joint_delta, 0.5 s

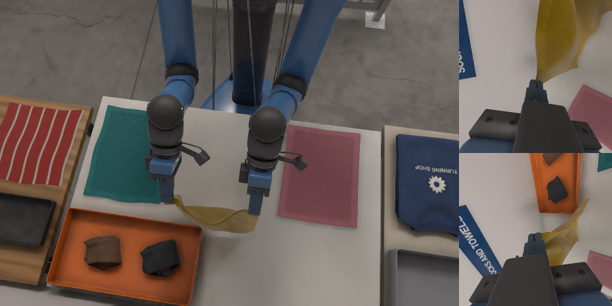R joints -10 36 106 -7 -101 97, 688 -131 1229, 67 0 -74, -74 0 -67, 3. L joints -16 37 104 -11 -100 -80, 688 84 1231, 67 0 -74, -74 0 -67, 2. Torso joints 776. Base. Camera 822 53 2039, -31 -6 -95, -14 99 -1

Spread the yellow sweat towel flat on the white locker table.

R502481509502510501497 L504480511502510500498 B500500500
